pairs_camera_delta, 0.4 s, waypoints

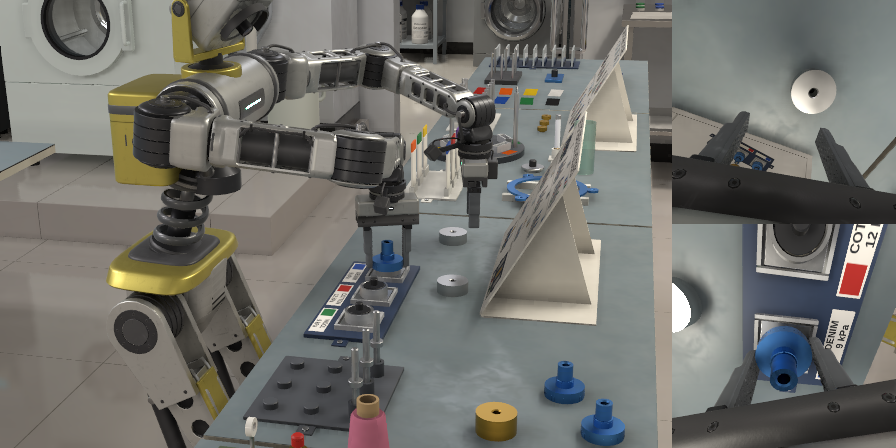R 95 65 1997, 2 95 32, -100 5 -7, 56. L 271 -18 2143, 2 95 33, 7 -33 94, 76. Base. Camera 1567, -2 -95 -32

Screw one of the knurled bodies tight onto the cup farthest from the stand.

R: position x=-1 y=+0 z=+0 rotation rx=+0.0 ry=+0.4 rz=+0.1 grip=+10 | L: position x=+0 y=+0 z=+0 | base forward=+0 left=+0 turn_left=+0.0
